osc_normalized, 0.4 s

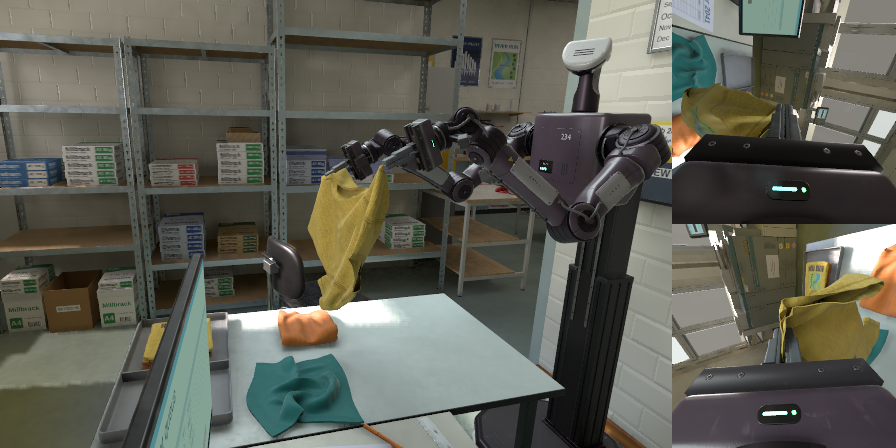R 820 -129 495, 88 8 -48, -47 -4 -88, 4. L 766 193 566, 91 8 -41, 41 3 91, 0. Base. Camera 1134 1093 662, -26 -94 -24, -97 26 2

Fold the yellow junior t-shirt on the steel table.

[0.013, 0.004, 0.003, 0.000, 0.000, 0.000, 1.00, 0.014, 0.005, -0.003, -0.007, -0.008, 0.000, 0.99, 0.000, 0.000, 0.000]
